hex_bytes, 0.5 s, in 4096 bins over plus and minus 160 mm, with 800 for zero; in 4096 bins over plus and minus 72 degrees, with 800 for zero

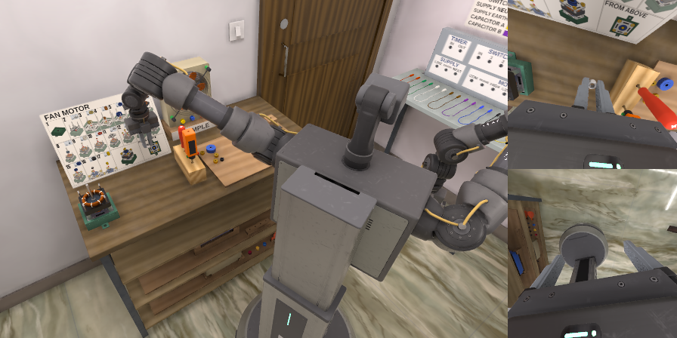R 580 848 727, 0 100 0, 81 0 -58, 110. L -398 783 994, 0 100 1, 82 0 57, 14. Base. Camera 1762, 2 67 74, 100 -2 0

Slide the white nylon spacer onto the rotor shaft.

8008008008008008000005F62AD7457FE7FB81EEC1800800800
